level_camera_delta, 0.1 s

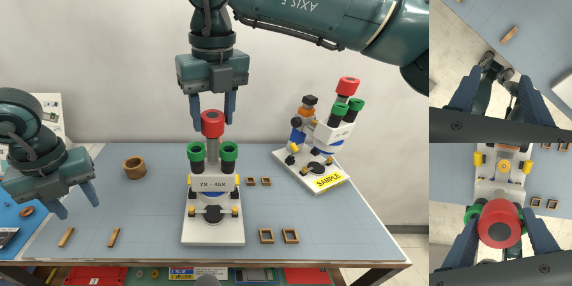R -3 191 320, 0 100 4, 93 -2 37, 54. L -276 336 228, 0 100 0, 86 0 51, 46. Base. Head -2 38. Camera 1337, 0 61 79, 100 0 0

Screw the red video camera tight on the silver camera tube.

R500500500500500500485 L500500500 B500500500
